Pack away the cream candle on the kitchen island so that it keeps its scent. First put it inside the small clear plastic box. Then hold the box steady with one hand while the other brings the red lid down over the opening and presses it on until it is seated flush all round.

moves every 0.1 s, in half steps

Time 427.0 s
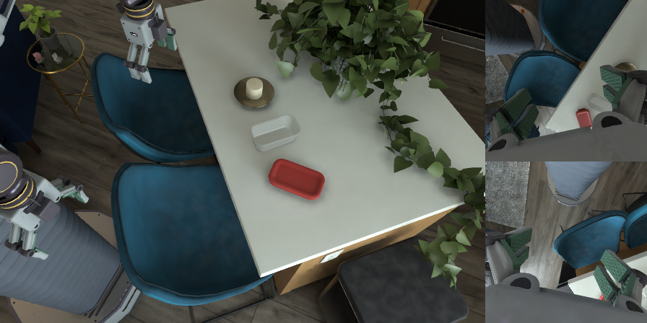C560 R412666307500600500539500592112e363631222 L449658410500600499539500592112e367609469

R496498498 L497496500
L508500507
L523506520500500497500
L548514539498500494500
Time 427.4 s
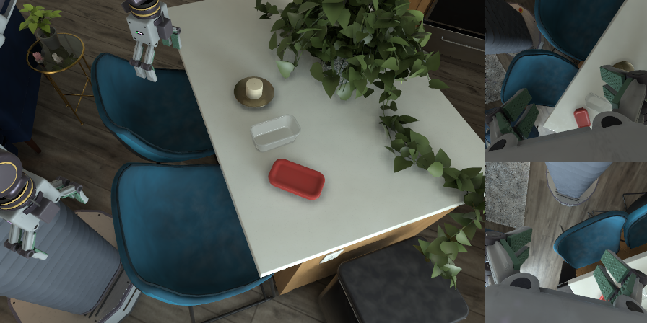C560 R412666307500600500539500592112e363631222 L452659412501600500539500592112e368610469

L569518553497500492500
L584522562497500492500
L590524567498500491500e545532496
L581522561498502491500e542528492
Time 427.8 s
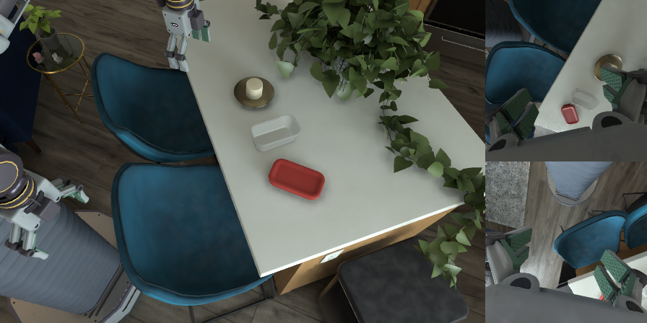C560 R412666307500600500539500592112e363631222 L473665427506600496539501592112e375616469

R496496498 L567516550499500493500e537524492
L556512540499500493500e536536495
L554510539499500493500e536540495
L550512537499500493500
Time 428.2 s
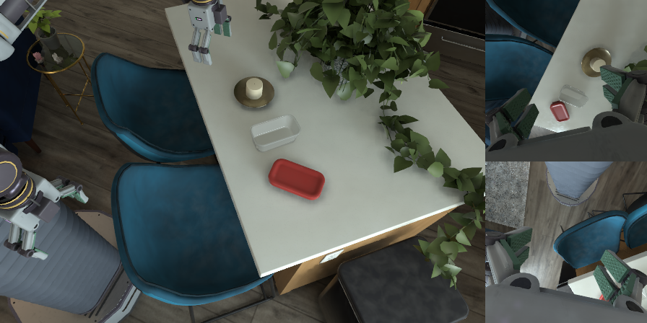C560 R412666307500600500539500592112e363631222 L486669436509599495540501592112e383623468

L547512537499500493500
L547510534499500493500
L547508534499500493500
L550508535498500494500
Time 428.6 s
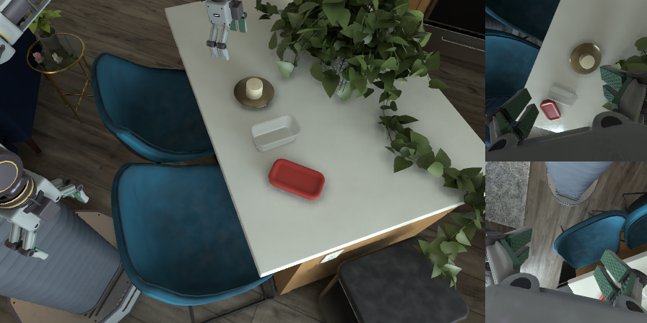C560 R412666307500600500539500592112e363631222 L495673444512599494539500592112e388621464

L551510536498500494500
L551512536499500493500
L551510536499500493500
L551510536497500492500e550482451
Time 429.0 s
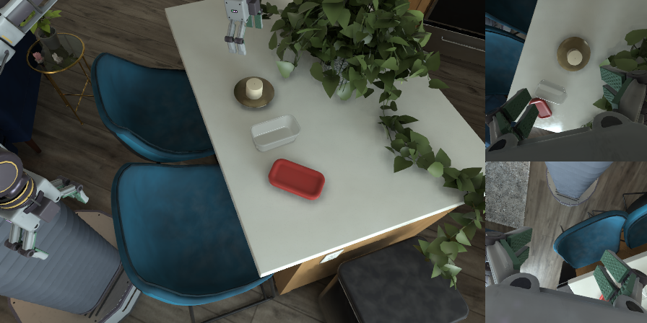C560 R412666307500600500539500592112e363631222 L509677454515599493539501592112e396617457

L549510533497500492500e554484445
L541504526499500493500e549498452
L532502518
L516500508
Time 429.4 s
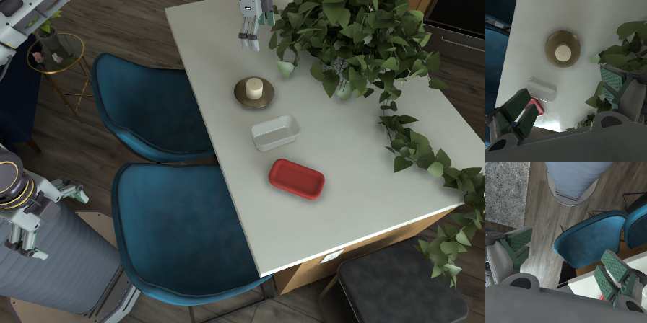C560 R412666307500600500539500592112e363631222 L517679460518598492539501592112e405616448

L501496502500500497500
hold
L493494498
hold
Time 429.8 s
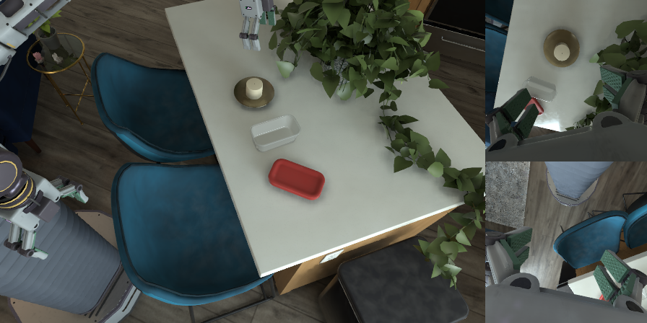C560 R412666307500600500539500592112e363631222 L517679460519598492539500592112e406616448

hold
L495494496
L490492497
hold
